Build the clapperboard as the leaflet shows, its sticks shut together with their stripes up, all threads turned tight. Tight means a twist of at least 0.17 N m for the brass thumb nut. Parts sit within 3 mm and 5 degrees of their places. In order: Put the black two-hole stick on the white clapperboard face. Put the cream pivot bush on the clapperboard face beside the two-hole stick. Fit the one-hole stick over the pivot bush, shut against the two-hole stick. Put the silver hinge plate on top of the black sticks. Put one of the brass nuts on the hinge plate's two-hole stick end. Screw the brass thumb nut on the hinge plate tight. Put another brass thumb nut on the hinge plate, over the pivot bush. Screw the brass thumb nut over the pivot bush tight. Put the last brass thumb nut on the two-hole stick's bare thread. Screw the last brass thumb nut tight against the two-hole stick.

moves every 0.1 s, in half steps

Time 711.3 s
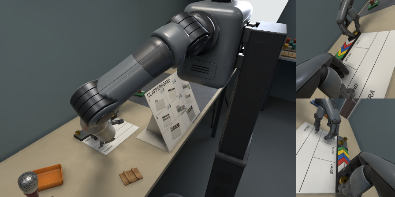C529 R455668506499600500412499453016t517527624i525559624m506560625r486543557e536562545 L448672454500600501549501413038t517481624i526426625m506426624r487460566e470568364

R495502496501550497500
R495502496500570500500e446448477 Lt500502500
R493502497500592500500
R493502500500606500500e475502471 Lt500501500
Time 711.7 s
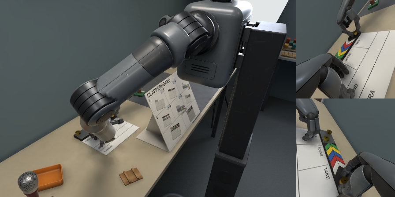C529 R455668506500600499400500501016t517527624i525558624m506560624r486543557e526553541 L448672454500600500549500413039t517481624i526426624m506426624r487460566e470567364

R496502500502612499500
R498504501502614496500
R498504501502614496500 Li500498500
R498504501502614496500e482550433 Lt499501500
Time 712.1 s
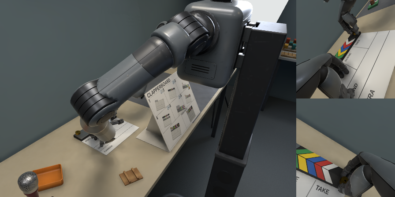C529 R455668507499600499434500575016t517527624i525559624m506560625r486543557e524561533 L448672454500600500549501413039t517481623i526426624m506426624r487460566e470568364

R497504499502614499500
R497504499502610499500 Li500499501
R499504498501588497500e487532423
R499504498501562497500 Li500500501
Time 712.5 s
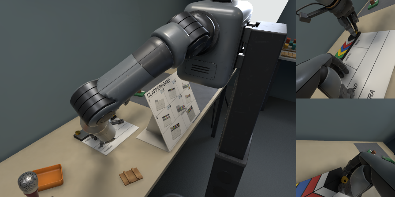C529 R455668507500600500504500600016t517528624i525559624m506560625r486543557e521570518 L448672454500600501549501413039t517481623i526426625m506426624r487460566e470568364

R496504498500532500500 Lt499500501
R496504498500512500500
hold
hold
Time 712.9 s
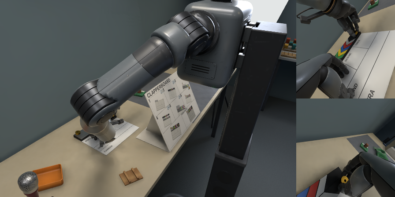C529 R455668507500600500519500598015t517528624i525560624m506561625r486543557e520572513 L448672454500600500549500413038t517480624i526426625m506426624r487460566e470567364

R498500497500498500500t501512497i500495499m500494498
R498498497500494500500t500504499i500498499m500498499
R498498497497484499500t500499500i500500499m500501500
R498498497497470499500t500498500i500501500
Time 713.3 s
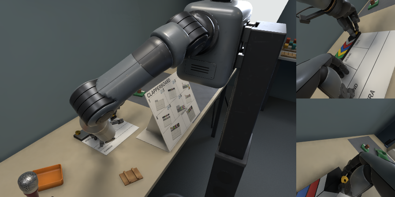C529 R455667507500600500514500599018t517528624i525562625m506562625r486543557e520571515 L448672454500600500549500413038t517481624i526426625m506426624r487460566e470567364

R496496498500450500500t500497500i500501500m500501500 Lt500499500
R496496498500430500500t500497500i500501500m500502499e506466558
R497498499498410501500t500495500i501505499m500507499r500499501
R498500501498394501500t500495500i501509499m500510499r500499505e516452575 Li500501500
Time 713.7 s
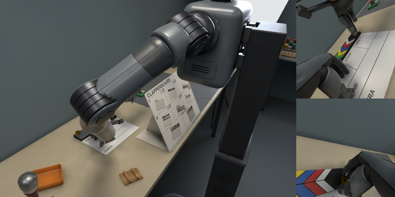C529 R455667506500600500464500593024t517524624i525564625m506566625r486543557e522565527 L448672454500600500549500413038t517480624i526426625m506426624r487460566e470567364

R498502501498388501500t500497500i501508500m500509499 Lt500499499
R498502501498386501500m500504500r500499505e518450559 Li500501500
R500502500498386501500m500499500r500499505
R497502499498386501500r500499505
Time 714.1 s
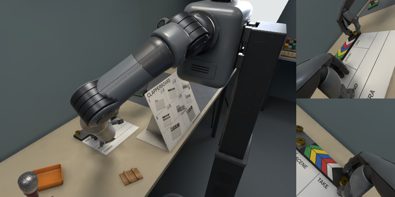C529 R455667506500600500406499534035t517521624i526572624m506573624r487541563e526555540 L448672454500600501549501413039t517481623i526426625m506426624r487460566e470568364

R498502501497386499500m500499500
R501502502497386499500
R500502507498386501500
R500504512500388500500
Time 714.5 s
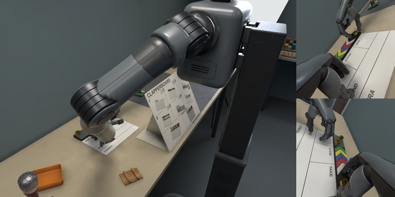C529 R455667505500600500412500452034t517521624i526572624m506572624r487540567e534560545 L448672454500600501549501413039t517481623i526426625m506426624r487460566e470568364

R499504510500386500500 Lt500497500
R497504502497390499500
R496504500497414499500
R494502502497440499500
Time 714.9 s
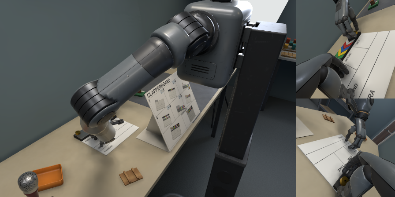C529 R456668506500600501471500404034t517521624i526572624m506572624r487540567e529569534 L448672454500600501549501413039t517481623i526426625m506426624r487460566e470568364

R495500503497470499500
R497500502500490500500 Lt500497501
R498502501 Lt500496501i500501500
hold
